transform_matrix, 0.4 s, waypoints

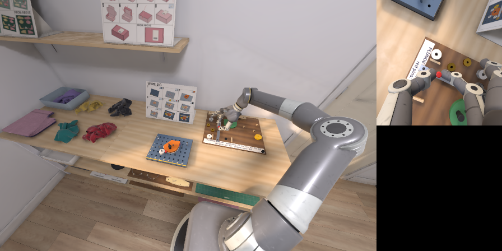R 654 88 117, -7 42 -91, 93 36 9, 7, tips 0 -17 175, 30 94 176, 0 13 178, -30 95 176. Base. Camera 18 174 758, 67 15 -72, 21 -98 0
matrix: -0.360 0.930 -0.072 0.654 0.835 0.355 0.419 0.088 0.415 0.091 -0.905 0.117; gripper: 0.007; thumb: 0.000 -0.017 0.175; index: 0.030 0.094 0.176; middle: 0.000 0.013 0.178; ring: -0.030 0.095 0.176
base: 0.000 0.000 0.000

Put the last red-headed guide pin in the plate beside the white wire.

matrix: -0.709 0.652 -0.270 0.590 0.566 0.753 0.335 0.159 0.422 0.085 -0.903 0.116; gripper: 0.000; thumb: 0.000 -0.009 0.172; middle: 0.000 -0.001 0.172
